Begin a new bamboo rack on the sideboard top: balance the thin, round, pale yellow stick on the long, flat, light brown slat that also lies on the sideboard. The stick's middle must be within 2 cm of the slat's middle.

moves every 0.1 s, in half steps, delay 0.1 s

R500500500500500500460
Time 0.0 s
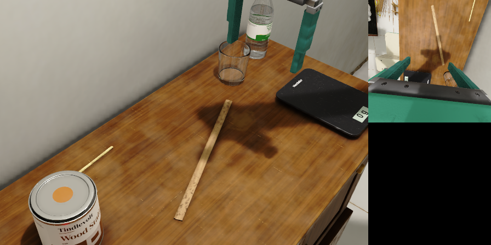C542 R539610419500600500425500566128e634548430

R490504497500500500460
R478510494500500500460
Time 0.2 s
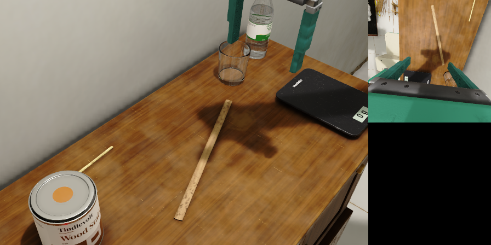C542 R538610418500600500425500566095e634548430

R459520489498500501460
R442528487497498502460
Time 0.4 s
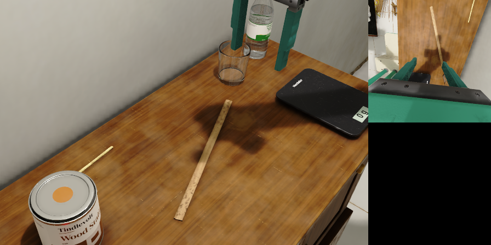C542 R534612417500600499425500566057e630550430

R424536483497498502473e432522494
R411540480498498504500e421522490
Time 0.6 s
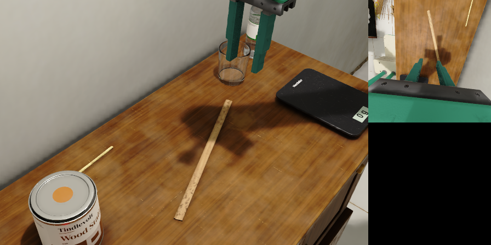C542 R526616416499600498424501566030e622552430

R404544478498498504500e416530487
R403546479496498505500e416536484
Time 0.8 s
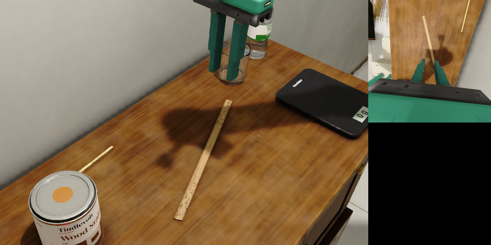C542 R515621413498600497424501565030e613556428

R404546478495498506500e418536480
R404548478495498506500e420536476
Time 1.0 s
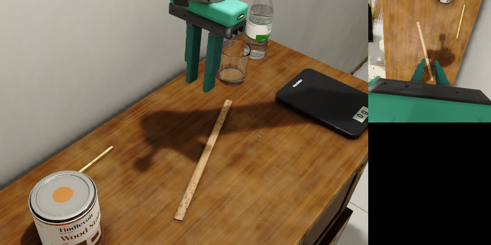C542 R505626411497600495423501564030e604560426

R403548479496498505500e419536472
R403550479496498505500e420538466
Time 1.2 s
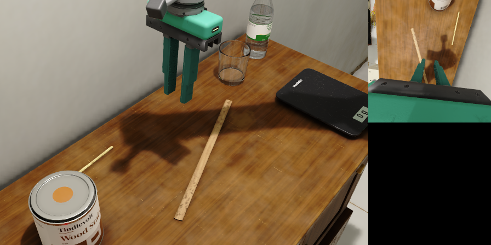C542 R495631409495600493423501564030e594564423

R404550478495498506500e422538462
R406552480495498506500e424538458
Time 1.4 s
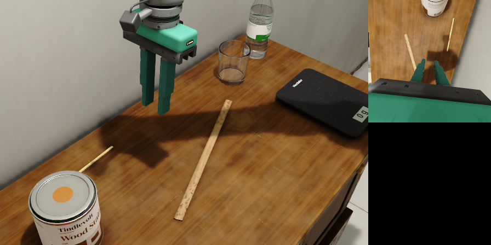C542 R484637406494599490422501563030e585568418

R408556480498500507500
R410558482499500506500
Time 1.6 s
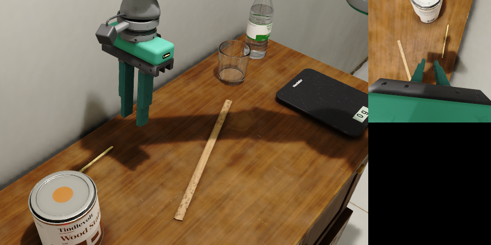C542 R474643404492599489422501563030e577572413

R412562482496498505500
R418568483496498505500
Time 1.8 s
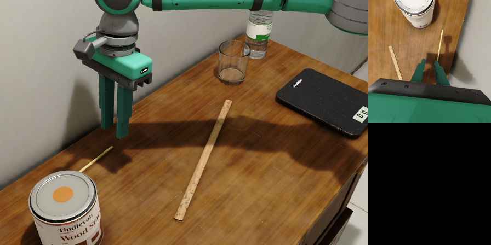C542 R465649402491599487421501562030e568577405

R432566487
R449556489
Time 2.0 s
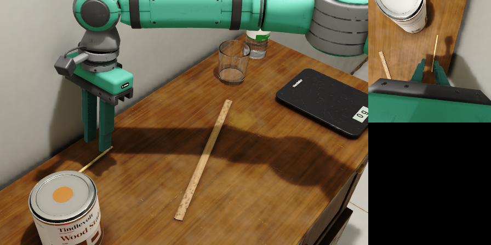C542 R457657400491599486421501562030e560582397

R468540495
R482526499
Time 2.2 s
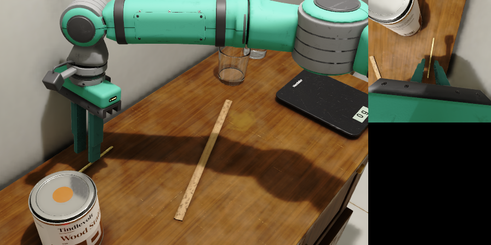C542 R454661399490599486421501562030e555584392

R490516500
R494508499
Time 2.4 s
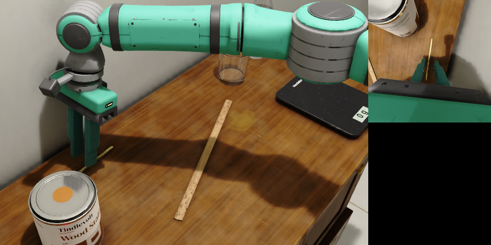C542 R452664399490599486421501562030e554585390

hold
hold
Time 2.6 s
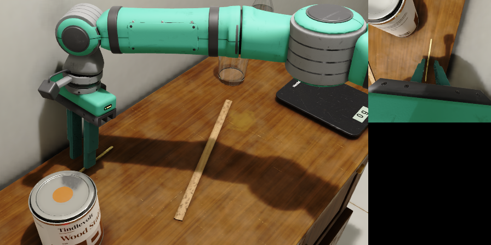C542 R452664400490599486421500562030e554585389

hold
R499500498
R500504497
R502508496
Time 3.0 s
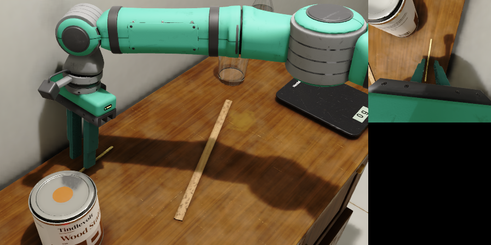C542 R452664399490599487421500562030e554586390

R502510496
R501510494
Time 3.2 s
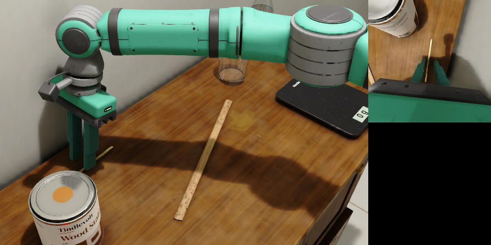C542 R452665399490599487421500562030e554586390

R502510496e504498505
R500510497
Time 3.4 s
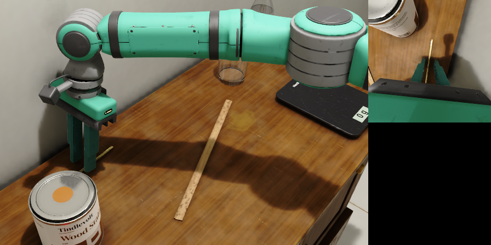C542 R452666398490599487421500562030e555586390

R499510498
R499510496
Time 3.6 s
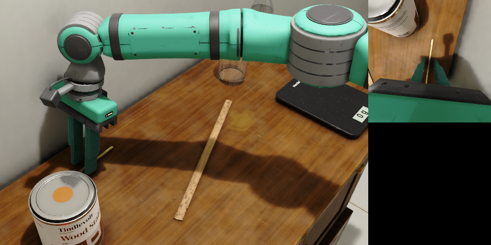C542 R452668398490599487421500562030e554587390

R499508498
R499508498
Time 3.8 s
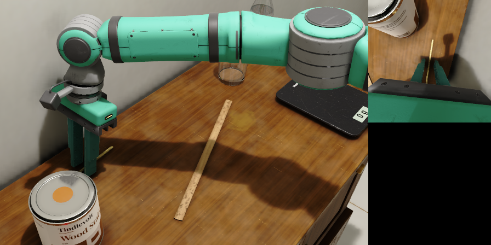C542 R452668398490599487421500562030e554587389

R500510500
R500500500
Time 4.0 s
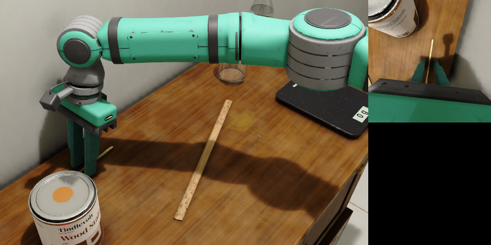C542 R452668398490599487421500562030e554587389

hold
hold
hold
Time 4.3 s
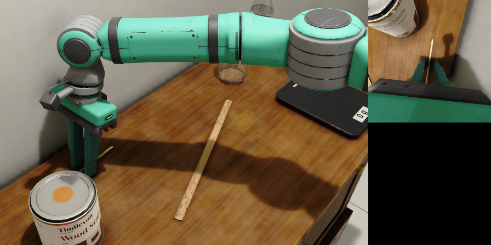C542 R452668398490599487421500562030e554587389

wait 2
R500500497500500500470
hold
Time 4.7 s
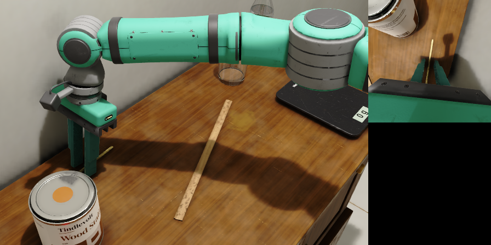C542 R452668398490599487421500562021e554587389

hold
hold
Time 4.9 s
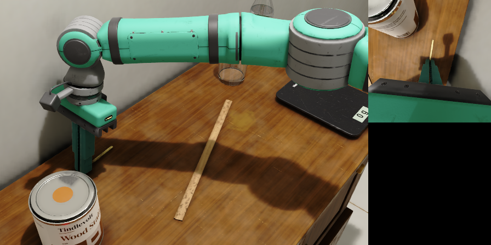C542 R452668398490599487421500562004e554587389

R500498500
R500488500
R503476500
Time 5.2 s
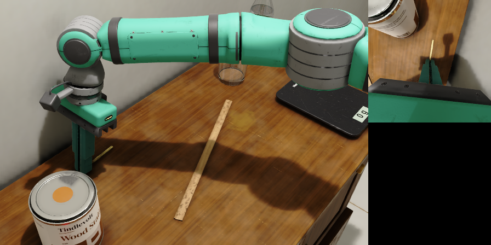C542 R452668398490599487421500562004e554587390

R514462505500506500500
R529454508498514501500
